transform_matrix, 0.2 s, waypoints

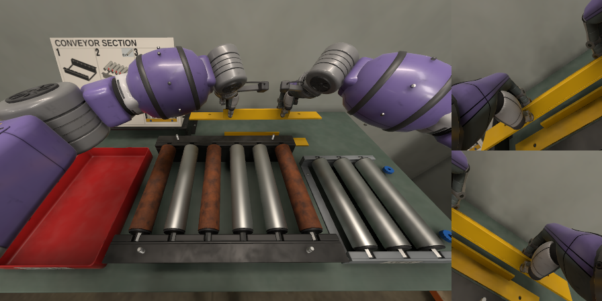R 636 -198 156, 13 -1 -99, 99 0 13, 0, tips 15 40 123, 23 53 125, 6 54 125, -10 42 57. L 634 -17 156, 13 0 -99, -99 0 -13, 0, tips 15 -40 123, 24 -54 126, 6 -54 125, -10 -42 56. Base. Head 0 47. Camera 184 -1 448, 68 0 -73, 0 -100 0
right matrix: 0.000 0.992 0.127 0.636 1.000 0.001 -0.006 -0.198 -0.006 0.127 -0.992 0.156; gripper: 0.000; thumb: 0.015 0.040 0.123; index: 0.023 0.053 0.125; middle: 0.006 0.054 0.125; ring: -0.010 0.042 0.057
left matrix: 0.004 -0.992 0.129 0.634 -1.000 -0.004 0.003 -0.017 -0.002 -0.129 -0.992 0.156; gripper: 0.000; thumb: 0.015 -0.040 0.123; index: 0.024 -0.054 0.126; middle: 0.006 -0.054 0.125; ring: -0.010 -0.042 0.056
base: 0.000 0.000 0.000
head: -0.001 0.821

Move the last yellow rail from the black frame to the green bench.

right matrix: 0.001 0.991 0.135 0.694 1.000 0.000 -0.009 -0.201 -0.009 0.135 -0.991 0.142; thumb: 0.025 0.090 0.084; index: 0.017 0.026 0.108; middle: 0.004 0.025 0.104; ring: -0.011 0.043 0.056
left matrix: 0.004 -0.990 0.139 0.693 -1.000 -0.004 0.001 -0.020 0.000 -0.139 -0.990 0.141; gripper: 0.001; thumb: 0.025 -0.089 0.086; index: 0.016 -0.024 0.108; middle: 0.004 -0.026 0.105; ring: -0.010 -0.042 0.057
